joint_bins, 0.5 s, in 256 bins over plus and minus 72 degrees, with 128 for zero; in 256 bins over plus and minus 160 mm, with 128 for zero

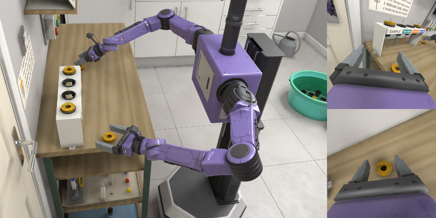R joints 92 69 72 91 24 45 60, 676 -456 55, 80 -22 -56, -27 -96 0, 70. L joints 109 76 44 124 129 -29 -32, 555 202 108, 84 -53 -11, -53 -85 0, 94. Torso joints 674. Base. Camera 556 1084 961, -18 -76 -63, -98 17 8

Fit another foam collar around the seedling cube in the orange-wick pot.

120 126 133 125 124 126 132 164 128 128 128 128 128 128 128 255 128 128 128 128
